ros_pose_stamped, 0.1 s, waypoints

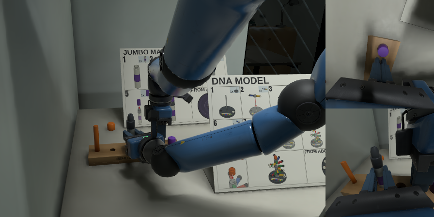R 647 59 71, 99 -9 -14, -9 -100 0, 20. L 617 -23 43, 0 0 -100, -93 36 0, 5. Base. Camera -87 426 469, 78 -51 -36, -54 -84 2
right_pose: {position: {x: 0.6471, y: 0.0589, z: 0.0710}, orientation: {x: 0.754, y: -0.033, z: 0.656, w: 0.029}}
right_gripper: {position: 0.0205}
left_pose: {position: {x: 0.6168, y: -0.0232, z: 0.0435}, orientation: {x: -0.564, y: 0.826, z: 0.000, w: 0.000}}
left_gripper: {position: 0.0054}
base: {forward: 0.0000, left: 0.0000, turn_left: 0.000}

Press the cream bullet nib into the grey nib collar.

right_pose: {position: {x: 0.6472, y: 0.0581, z: 0.0707}, orientation: {x: 0.754, y: -0.038, z: 0.655, w: 0.029}}
right_gripper: {position: 0.0106}
left_pose: {position: {x: 0.6162, y: -0.0232, z: 0.0439}, orientation: {x: -0.558, y: 0.830, z: -0.002, w: 0.001}}
left_gripper: {position: 0.0002}
base: {forward: 0.0001, left: -0.0003, turn_left: 0.001}
